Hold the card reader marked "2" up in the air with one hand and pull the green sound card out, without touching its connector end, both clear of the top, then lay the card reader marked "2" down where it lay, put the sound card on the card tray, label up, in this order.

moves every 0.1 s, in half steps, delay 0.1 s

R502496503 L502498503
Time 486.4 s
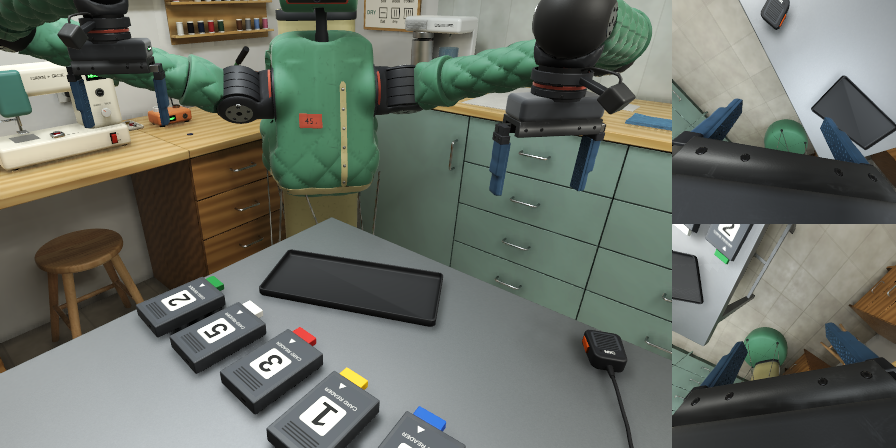C527 R414551435500600500401500487110e320516518 L571565399500600500401500487110e640527504

R507498496500502500500 L501498502500502500500
R506500494502504499496 L489498505498504501490
R506504487504508500500 L467496511497508502500
R510508475506512499495 L449494517497512502487
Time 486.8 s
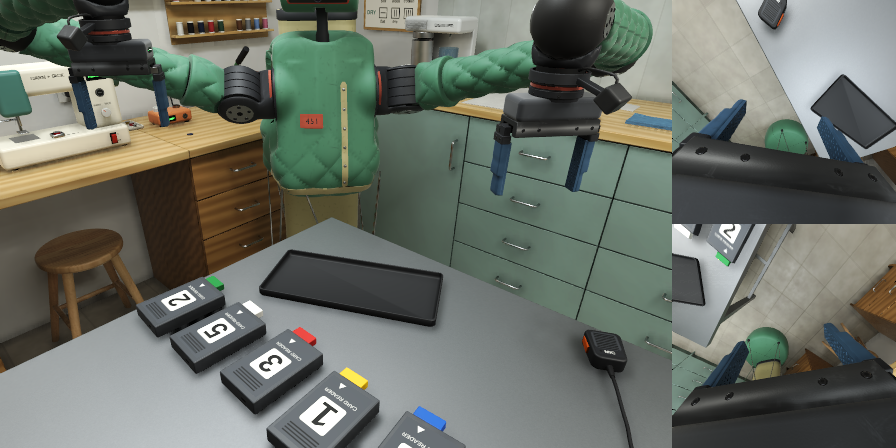C527 R415552432501600502400501491101e321515516 L567565400499600499400499491090e640528503

R520514460510518496500 L430492519494518501500e474496476
R526518447511524495494 L412494521494524501487e470496474
R531520439514526496500 L397494523492528502500e463498466
R530522437513526494495 L392498523493528504487e462506465
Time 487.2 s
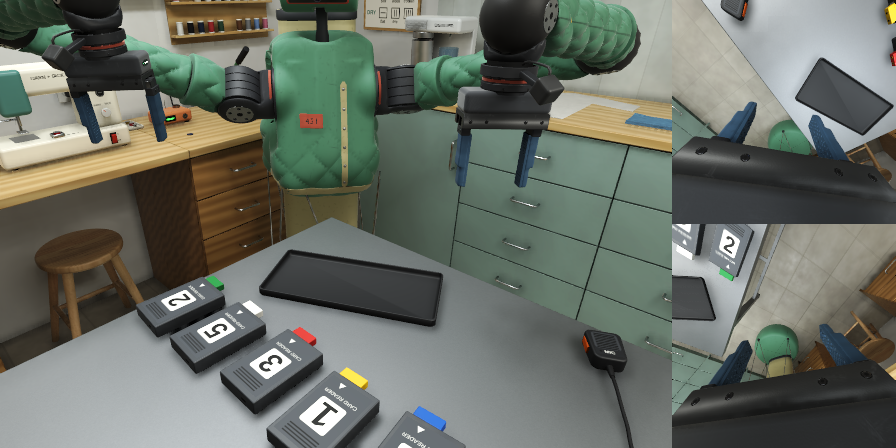C527 R420557421505599511400504508090e329512507 L547564403498600494400498509064e635526499

R531524439513528494500 L392498523493528504500e456504463
R530526437514530496496e557494437 L390498523492528502491e452504459
R530526437514528496500e559496436 L390498520490528504500e449504459
R531526439513528494500e557504437 L391502517491528505500e446506458
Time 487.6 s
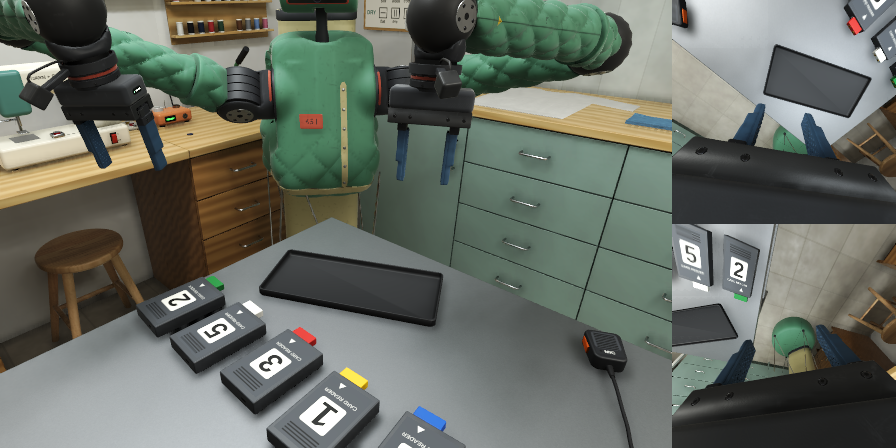C527 R425562408511597519404505527086e339510496 L526564407495599490404498527052e627525493

R532530441513528494500e556514438 L389504518493530504500e441508457
R531532439513528494500e557518437 L388504517493530504500e437510454
R529536440513528494500e557522437 L387504515491530505500e434512454
R528538443513528494500e555526441 L391506513490528504500e432514455
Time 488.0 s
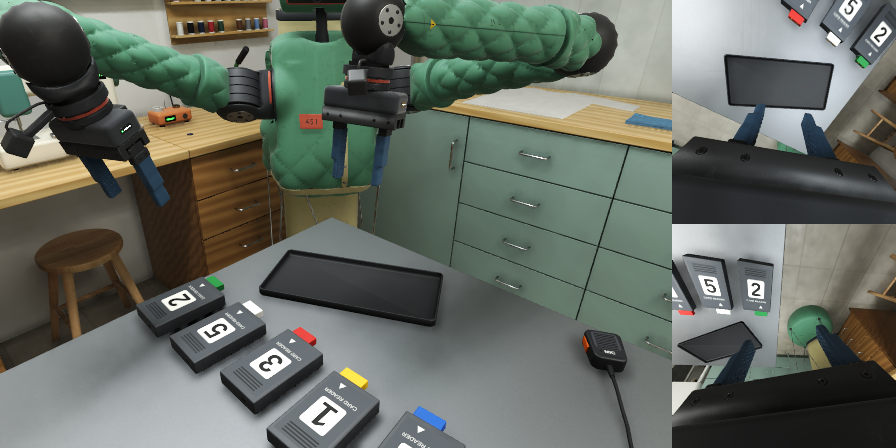C527 R432571393521594527413505549086e349513485 L499566410489598486413497549052e615525485

R527540448514528496500 L393506514490528504500e429514457
R524540455512526497500 L401506511493526504500e434516461
R521538466510522496500 L416506509495522503500e439518465
R517538473507520496500 L424506509495520503500e442520467
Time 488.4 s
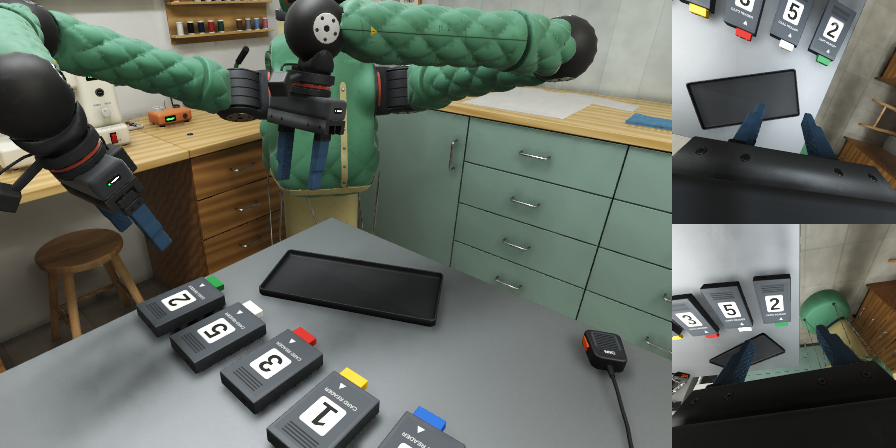C527 R436579384528591531422502563086e356517477 L481568412485598484422498563052e602526478

R510534482507516496500 L439506507495516503500e451518474
R508528490506514499500 L449502505495512503500
R507522496504510500500 L463500504497510502500
R504516500502508499500 L474500504498508501500
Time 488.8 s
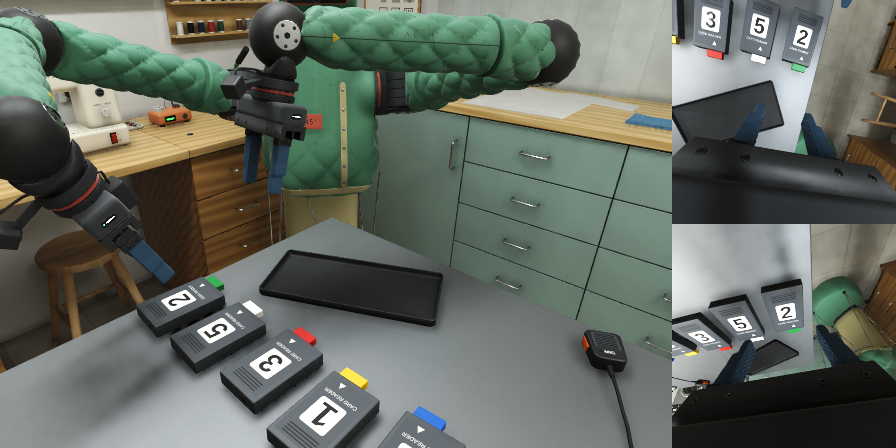C527 R438586381533589533429500571086e358521474 L469570412482597483430499571052e594527474

R504510502502504499500 L483500503498506501500
R502502503502502499500 L490498504
R501498502 L497496502
hold
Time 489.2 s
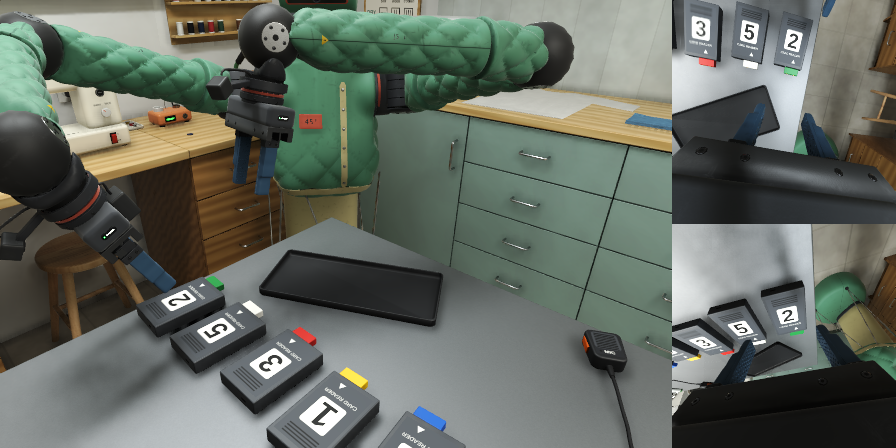C527 R438588381534588533431500572086e358522474 L467570412481597483431500572052e592528474

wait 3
R502496503
R503494505 L505494504
R503492505
L503496505
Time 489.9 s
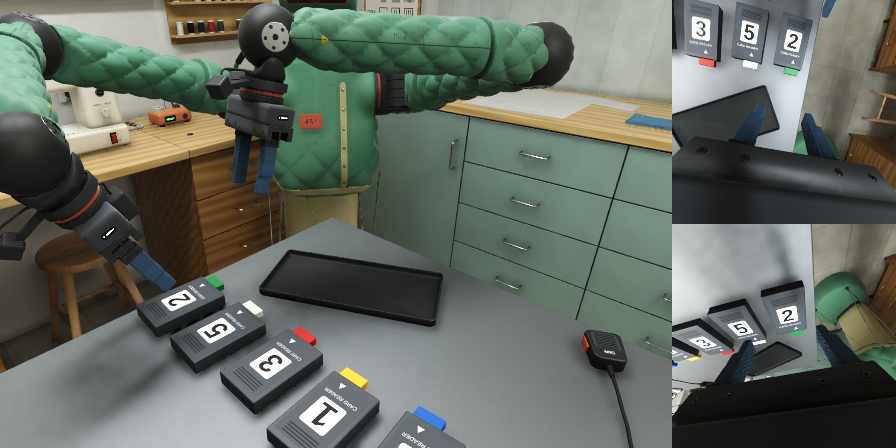C527 R438587381534588533431500572086e358522474 L467570413481597483431499572052e593528474

hold
hold
R505528516
R505558527e496528490
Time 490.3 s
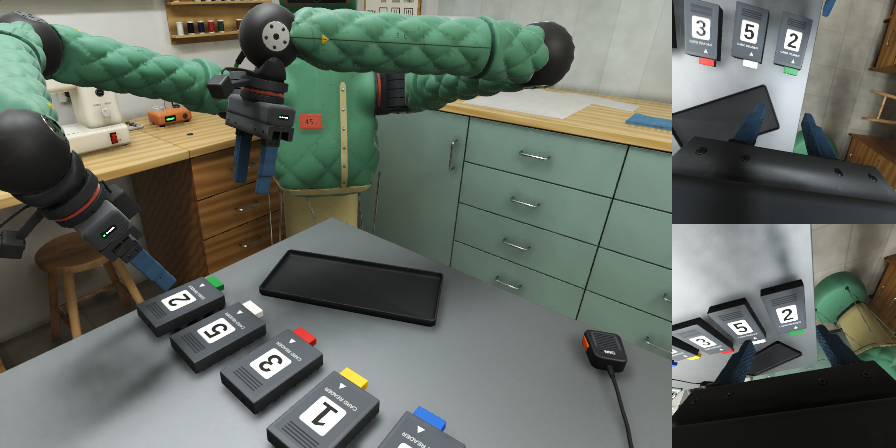C527 R439591383534588533431500572086e357523474 L467570413481597483431499572052e593528474

R503580524e499536487
R503580512e506542480
R504566507
R502536503e507538481
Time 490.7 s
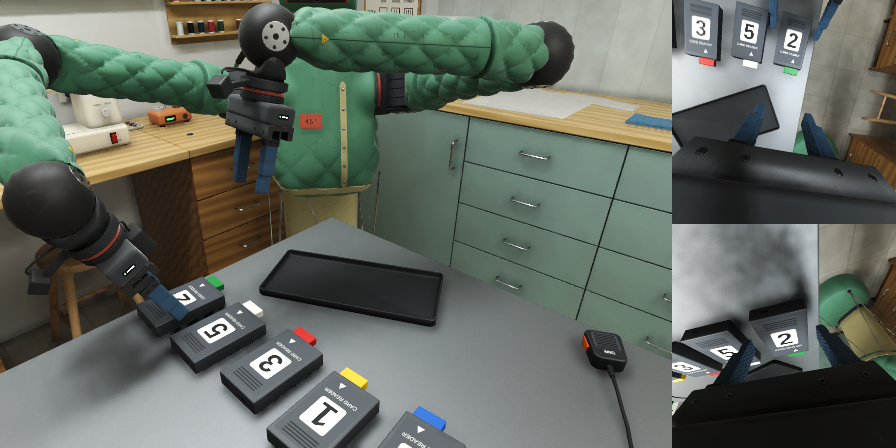C527 R439606385534588533431500572086e355529473 L467570413481597483431499572052e593528474

R502514503e508528486
Re509522488 L502494503
hold
R501496502500500500472
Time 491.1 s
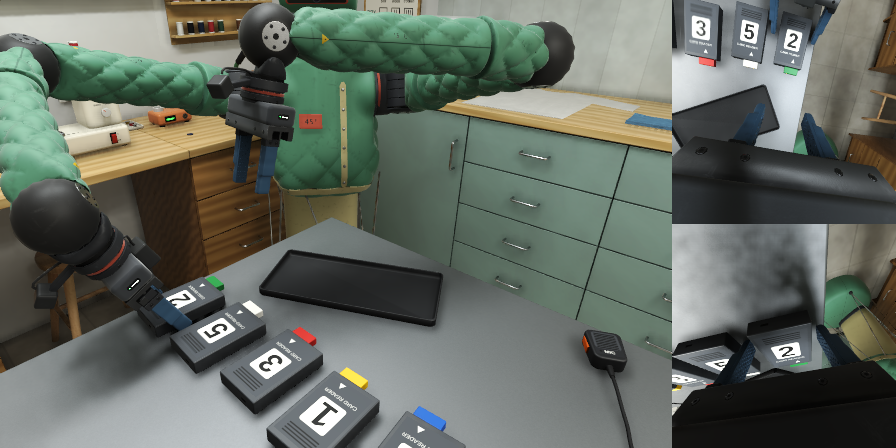C527 R439608385534588533431500572086e354531473 L467569413481597483431500572052e593527474

hold
hold
hold
hold
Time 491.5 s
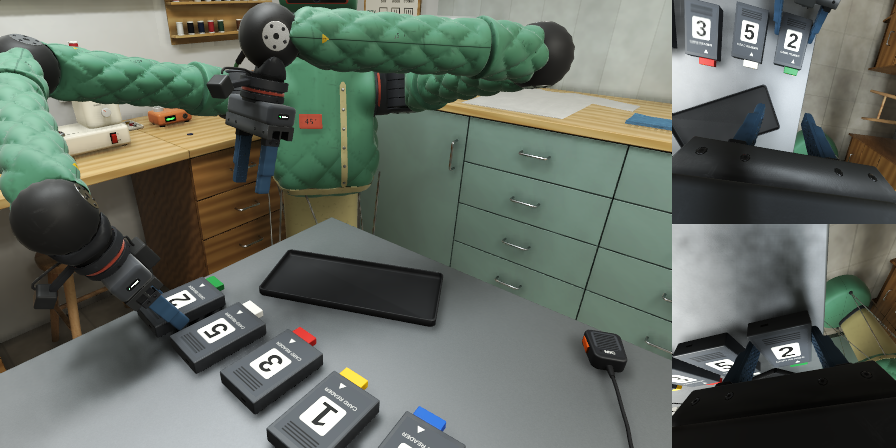C527 R439608385534588533431500572070e354531473 L467570413481597483431499572052e593527474

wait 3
R501480502
R502462503
R506430506
R512406509e518470498
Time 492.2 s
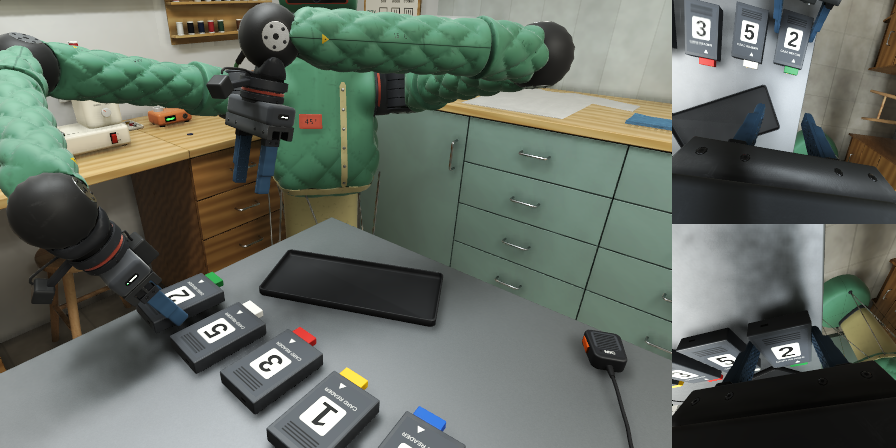C527 R439601386534588533431500572070e354529474 L467570413481597483431499572052e593527474

R523394514e522464498
R532398518e524466497
R530424519e524478493
R528444516 L501498502
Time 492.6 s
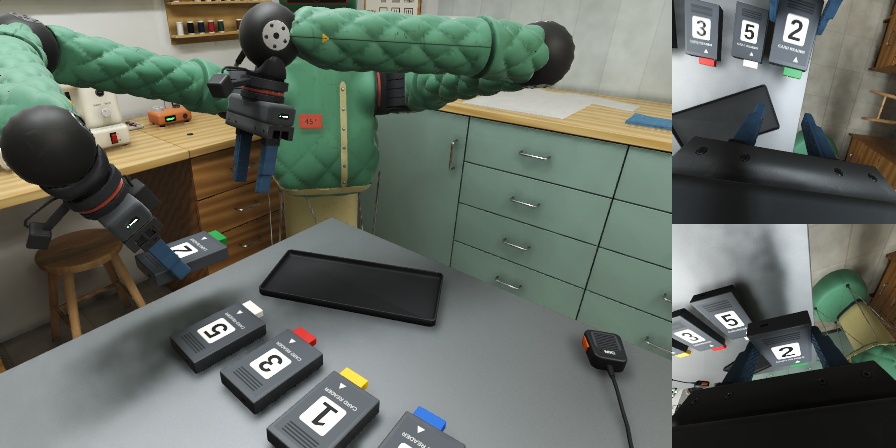C527 R444583388534588532431500572070e355520476 L467569413481597483431499572052e593527474

R520470514
R512480509
R506490506
hold
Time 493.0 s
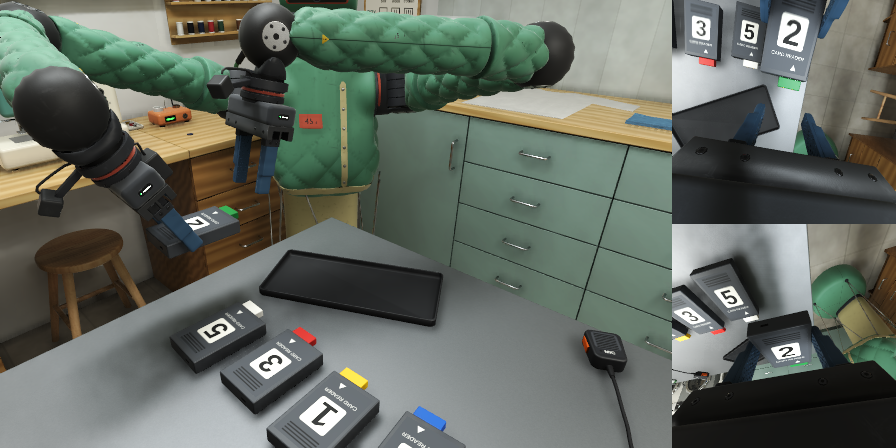C527 R447578390534588533431500572070e356518477 L467570413481597483431499572052e593527474

hold
hold
L492516495
L482532485
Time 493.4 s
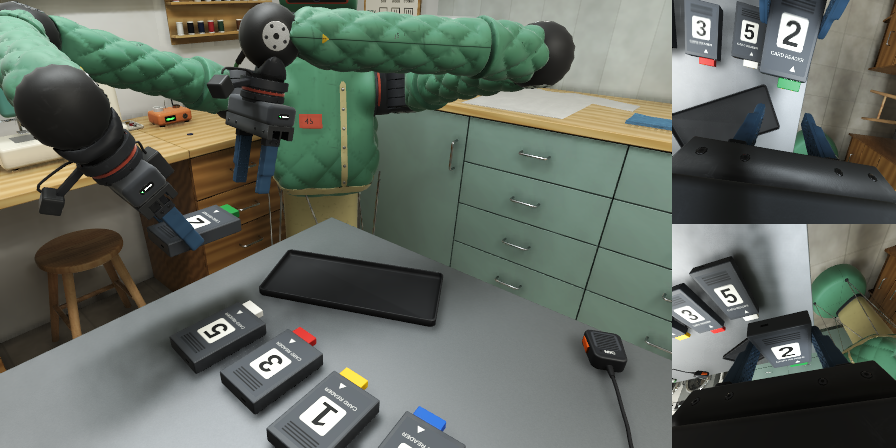C527 R447578390534588533431500572070e356518476 L466572412481597483431499572052e592528473

L475536478
L473524479e462518483
L479510485498500501500e468514487
L488500491
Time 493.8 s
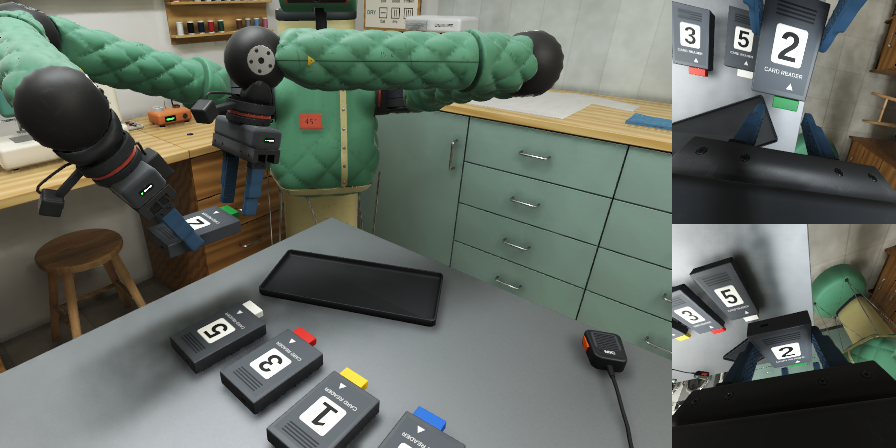C527 R447578390534588533431500572070e356518476 L461577407481597483431499572052e586531471

L496496498
hold
hold
L501498502500500500470
hold
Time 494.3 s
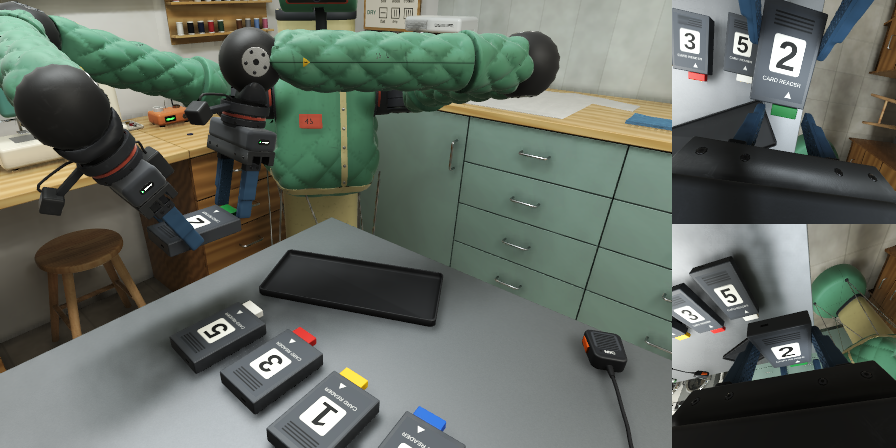C527 R447578390534588533431500572070e356518477 L460577407481597482431500572052e586531470

hold
hold
hold
hold
hold
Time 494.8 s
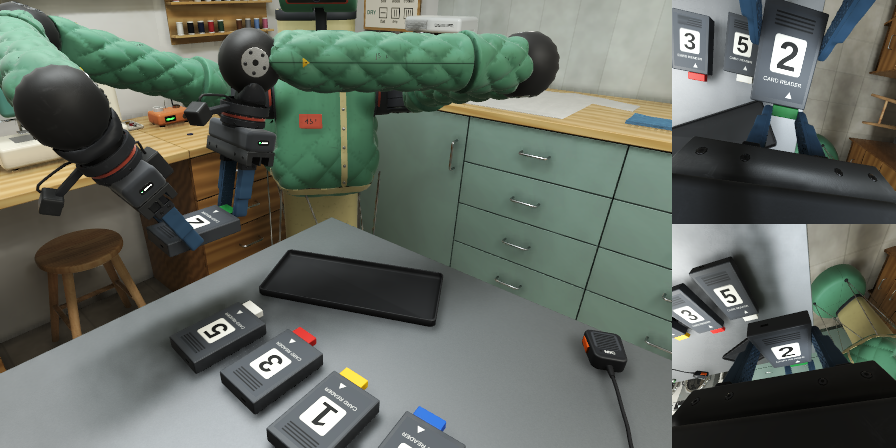C527 R447578390534588533430500572070e356518477 L460577407481597482431500572033e586531470

hold
L506496506
L512496512
L521496522
L533496534
L543496544
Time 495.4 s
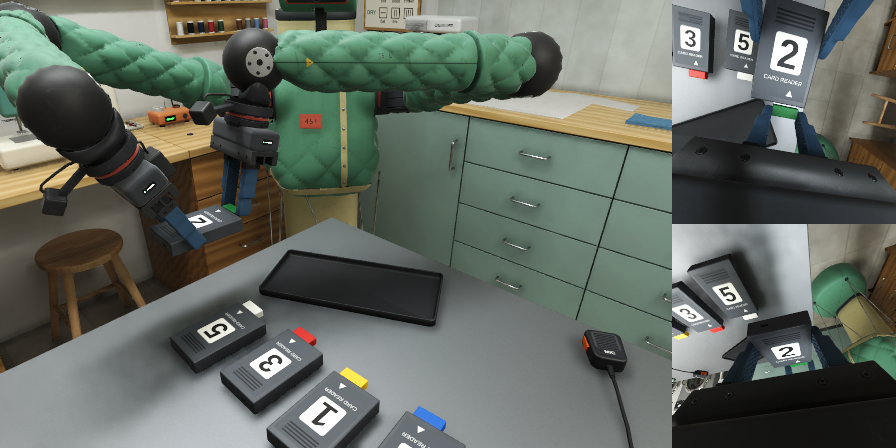C527 R447578390534588533430500572070e356518476 L463577409481596482431500572033e590531472

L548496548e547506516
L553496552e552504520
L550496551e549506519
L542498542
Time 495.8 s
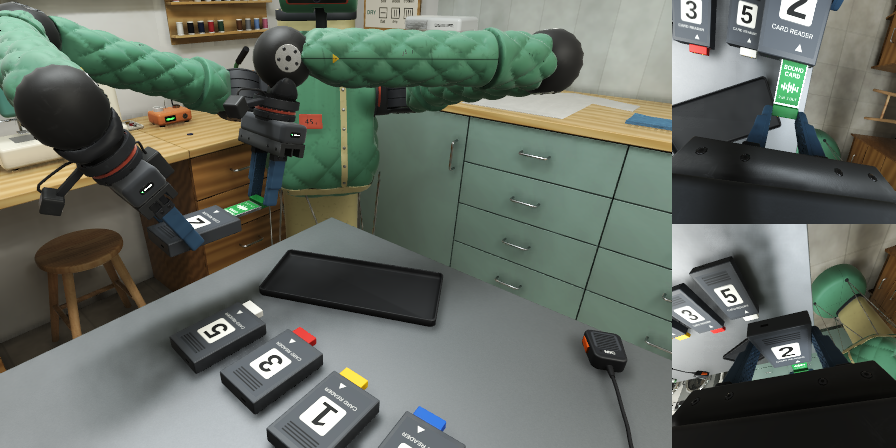C527 R447578390534588533431500572070e356518477 L473577419481596482431500572033e602530477

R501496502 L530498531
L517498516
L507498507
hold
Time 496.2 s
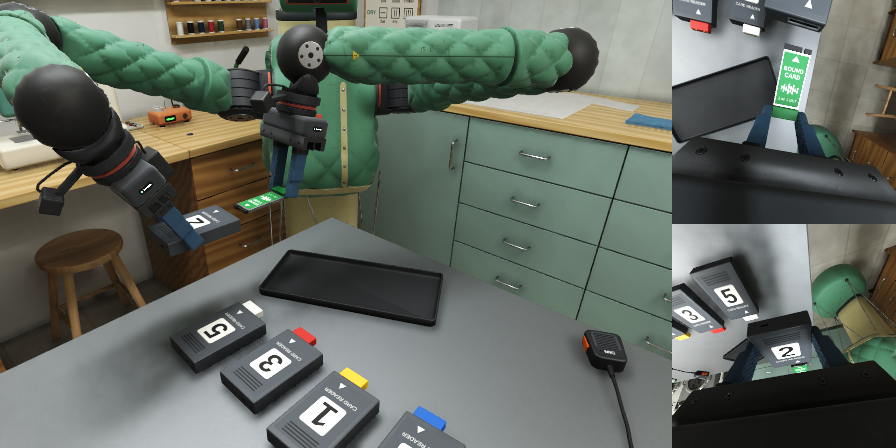C527 R447578390534588533431500572070e356519476 L478577424481597482431500572033e607530479

hold
R488516496 L513498499500496500500
R477542489e506530482 L527500495500488500500
R469570484e505538481 L548510487500480500500
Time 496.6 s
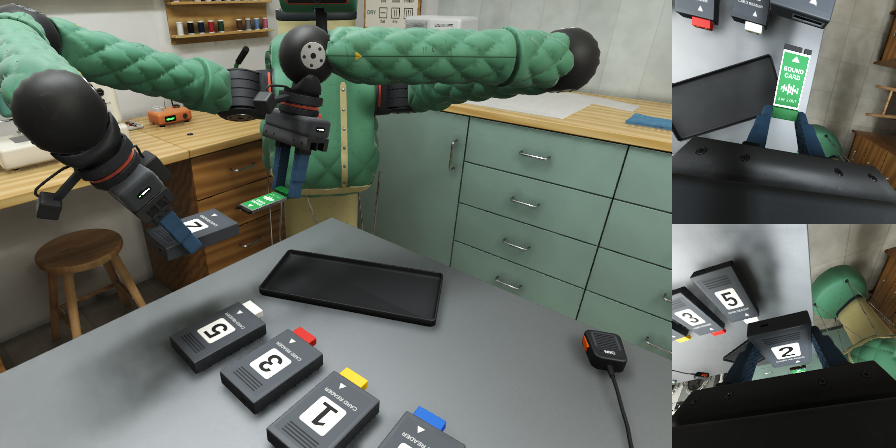C527 R444584388534588533431500572070e355521476 L482578423482597481427500568033e608531479

R469584484e505546478 L565520479500472500500
R477586489e505550478 L571534478500468500500
R484582493e508544479 L570544481500466500500
R493562500 L559556485500466500500
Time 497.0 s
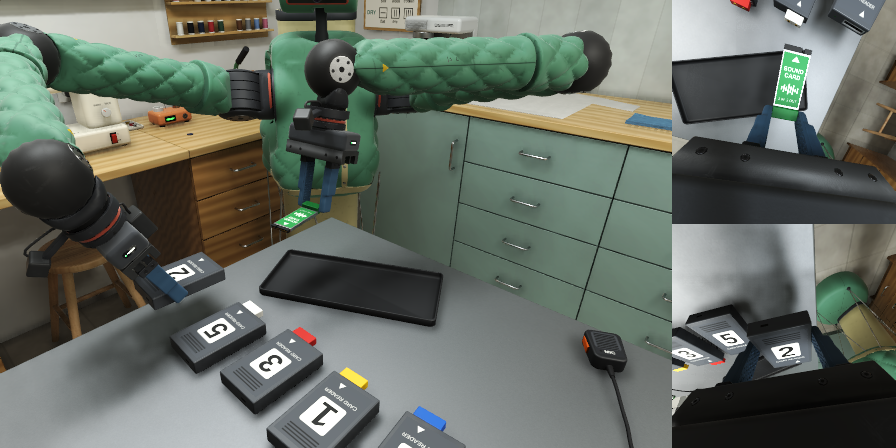C527 R439603385534588533431500572070e354528474 L496586418487597478413499549033e617533483

R498544501 L549558489500468500500
R501522502 L533554492502472499500e505522497
R501510502500500500516 L523544495500478500500e499520494
L512528500499486498500
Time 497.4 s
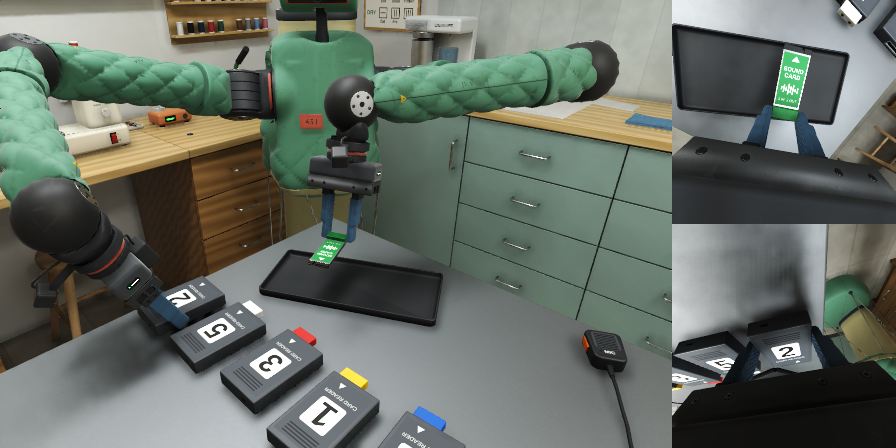C527 R439608385534588533431500572086e354531473 L502598416491597476405499532033e621537485

L507516500500492500500
L504506502500496500500
hold
hold
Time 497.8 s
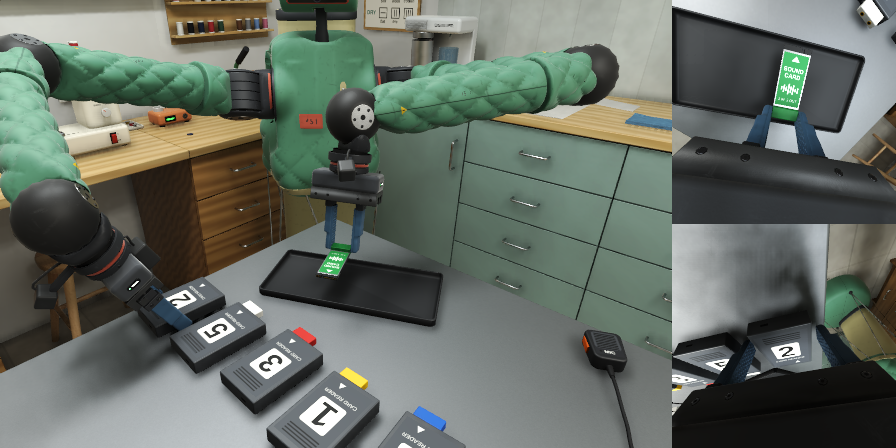C527 R439608385534588533431500572086e354531473 L503599416492597476405500530033e621538484

L501496502
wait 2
R501474502 L499516498
R500448500 L498534497500498500500
R495420496e515478498 L498538497
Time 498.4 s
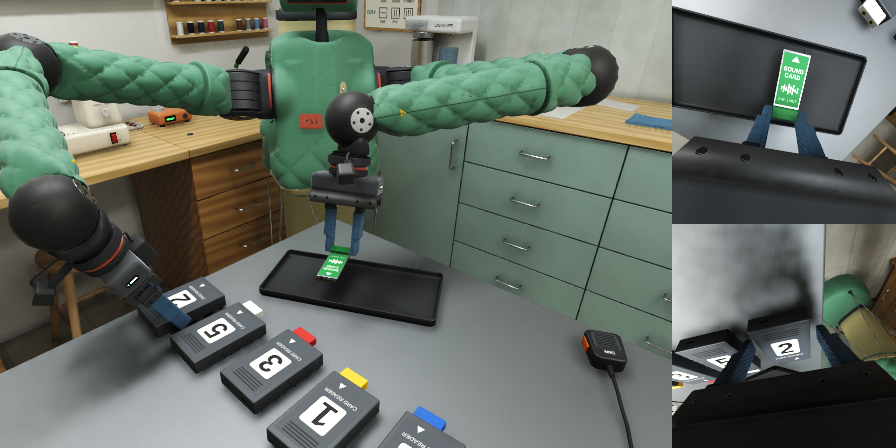C527 R439603385534588533431500572086e354530473 L502603415492597476404500529033e620540483

R490406495e518472498 L500530500
R490418492 L502518503
R491446494 L502508503500500500519
R495472496
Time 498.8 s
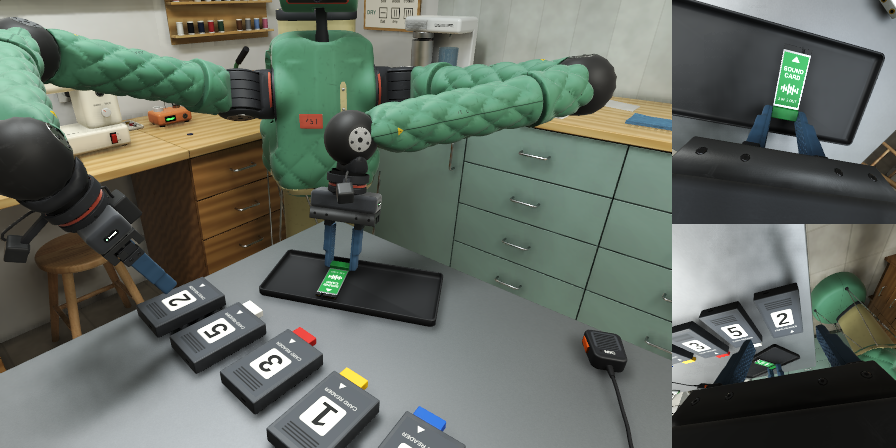C527 R436588383534588533431500572086e355524475 L502608415493597476404500529033e620542483

hold
hold
R502496503
hold
hold
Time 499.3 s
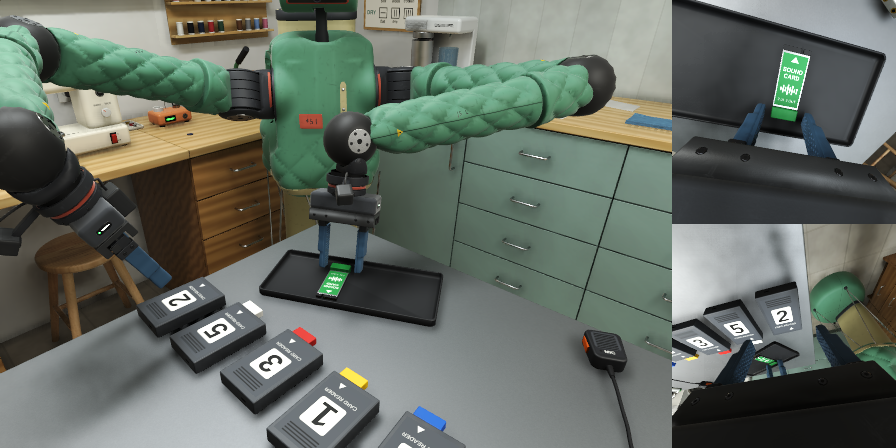C527 R436587383534588533431500572086e355524475 L502608415493597477404500529052e620542483

hold
L501484502
L501466502
L503440505e494478501
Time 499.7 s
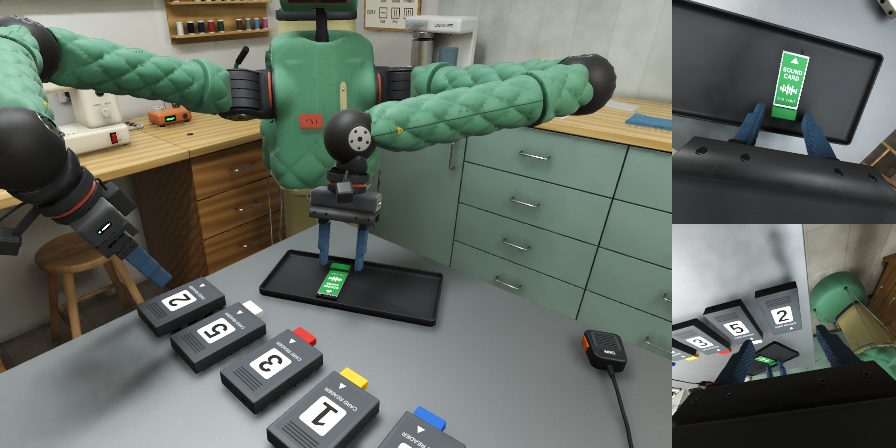C527 R436587383534588533431500572086e355524475 L502605415493597477404500529052e620541483

L505420511e497466507
L506406517e499462510
L506404522e502468511
L507424519e500476507
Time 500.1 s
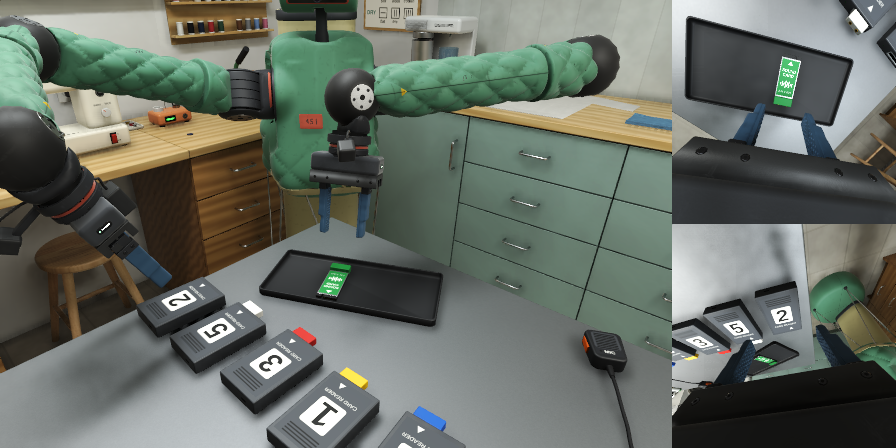C527 R436587383534588533431500572086e355524475 L503587418493597476404500529052e621532486

L505450516e498484504
L504472510
hold
L502498503
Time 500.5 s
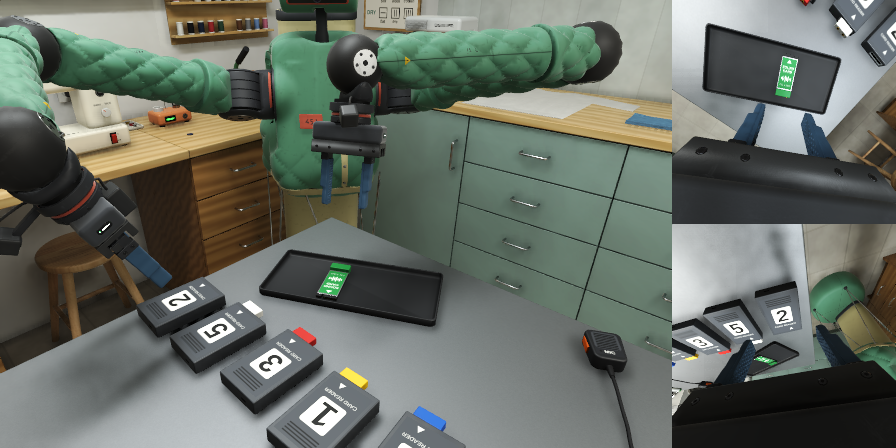C527 R436587383534588533431500572086e355524475 L504581420493597477404500529052e622528488

hold
hold
hold
hold
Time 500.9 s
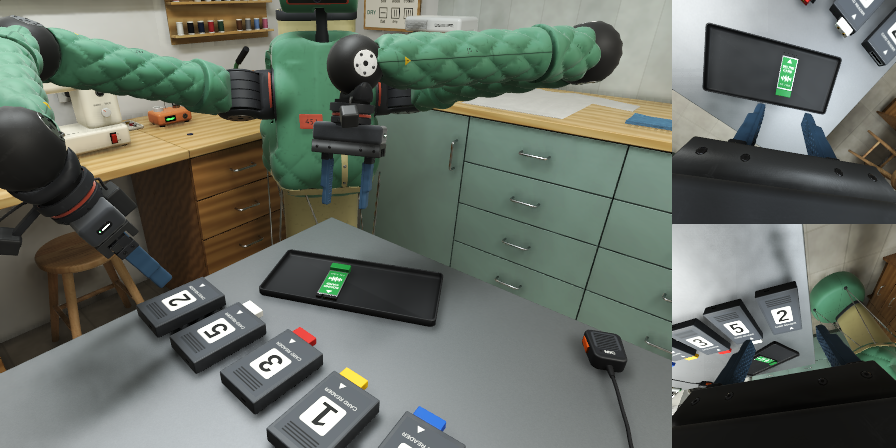C527 R436587383534588533431500572086e355524475 L504581420493597477404500529052e622528488

hold
hold
hold
hold
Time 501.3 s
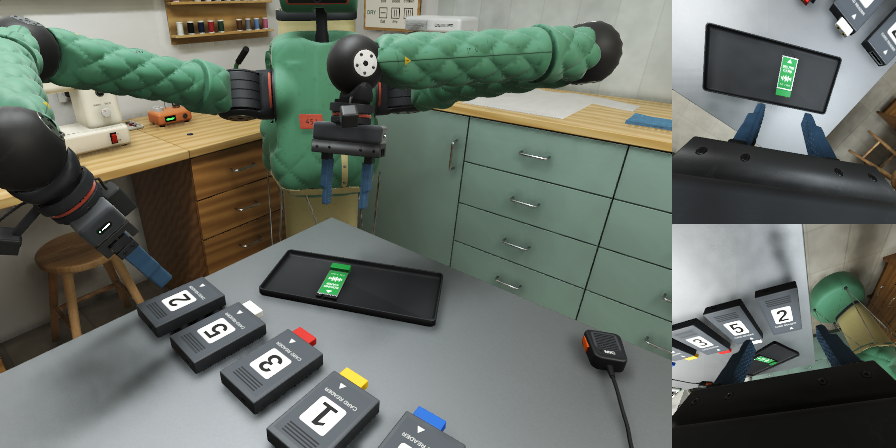C527 R436587383534588533431500572086e355524475 L504581420493597477404500529052e622528488

done
